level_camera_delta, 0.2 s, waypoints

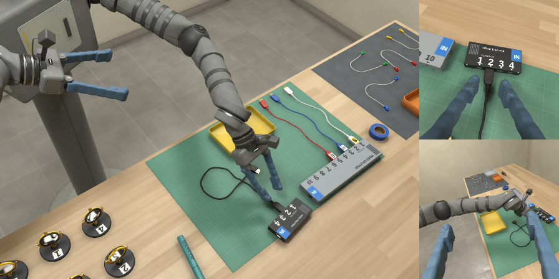R -203 606 673, 85 37 37, 39 2 -92, 124. L 196 953 582, 47 75 -47, -70 -1 -71, 34. Camera 1013, 2 78 63, 100 -2 0

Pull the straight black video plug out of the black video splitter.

R500500500500500500500 L501501498500498500500
